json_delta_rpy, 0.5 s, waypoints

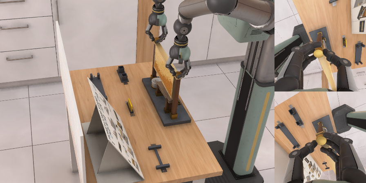R 389 -220 287, 0 0 -100, -95 31 0, 21, tips 0 -16 143, 23 17 146, 0 22 147, -23 6 142. L 390 109 286, 0 0 -100, 93 -38 0, 21, tips 0 16 143, 23 -5 142, 0 -23 147, -23 -16 146. Base. Camera 986 1497 1266, -23 -78 -59, -97 26 3

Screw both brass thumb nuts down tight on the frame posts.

{"right": {"position": {"x": 2.2, "y": -6.7, "z": -0.1}, "rotation": {"roll": 0.0, "pitch": 0.0, "yaw": -67.0}, "grip": 0.05, "thumb": {"thumb_x": 0.0, "thumb_y": 18.4, "thumb_z": -8.2}, "index": {"index_x": 0.0, "index_y": -11.6, "index_z": -4.3}, "middle": {"middle_x": 0.0, "middle_y": -19.7, "middle_z": -6.2}, "ring": {"ring_x": 0.0, "ring_y": -0.1, "ring_z": 0.0}}, "left": {"position": {"x": 1.5, "y": -6.7, "z": 0.3}, "rotation": {"roll": -0.1, "pitch": -0.3, "yaw": -66.6}, "grip": 0.05, "thumb": {"thumb_x": 0.0, "thumb_y": -19.2, "thumb_z": -8.9}, "index": {"index_x": 0.0, "index_y": 0.3, "index_z": -0.1}, "middle": {"middle_x": 0.0, "middle_y": 20.3, "middle_z": -7.2}, "ring": {"ring_x": 0.0, "ring_y": 10.9, "ring_z": -4.0}}, "base": {"forward": 0.0, "left": -0.1, "turn_left": 0.0}}
